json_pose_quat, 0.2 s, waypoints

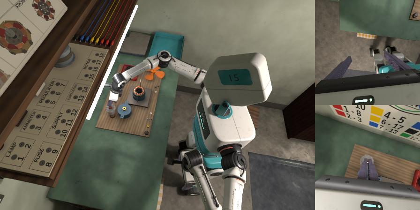R 665 -253 1015, 34 -3 -94, -11 -99 0, 6. L 273 240 1080, 0 0 -100, 0 -100 0, 128. Base. Camera 484 462 2103, -10 -53 -84, -99 9 6
{"right": {"position": [0.665, -0.253, 1.015], "rotation": [0.008, 0.984, -0.053, 0.172], "gripper": 0.006}, "left": {"position": [0.273, 0.240, 1.080], "rotation": [0.000, -1.000, -0.001, 0.000], "gripper": 0.128}, "base": [0.000, 0.000, 0.000]}

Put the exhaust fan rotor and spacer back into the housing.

{"right": {"position": [0.652, -0.263, 1.038], "rotation": [0.007, 0.983, -0.054, 0.173], "gripper": 0.000}, "left": {"position": [0.272, 0.240, 1.080]}}
